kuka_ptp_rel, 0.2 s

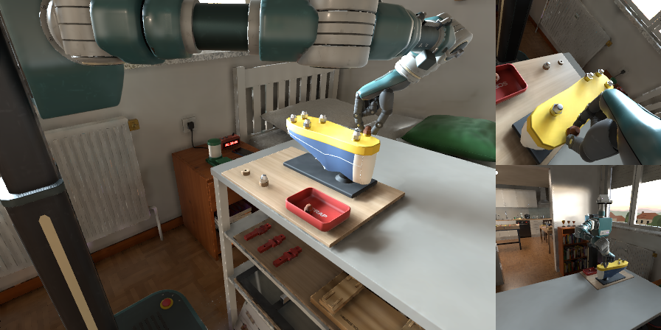R joints 86 49 -92 49 126 -97 -110, 570 -336 160, 1 1 -100, -36 93 1, 4, tips 17 34 124, 15 60 125, 7 45 62, -10 43 56, -22 42 51. Torso joints 691. Base. Camera -50 -673 397, 54 71 -45, 79 -61 -4

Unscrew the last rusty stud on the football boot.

PTP_REL {A1 0.22, A2 -3.73, A3 -0.28, A4 -4.41, A5 -3.28, A6 -6.13, A7 -9.87}
GRIP(0.0)
SET_thumb({thumb_x -3.7, thumb_y -26.2, thumb_z 11.3})
SET_index({index_x -3.4, index_y 27.1, index_z 11.8})
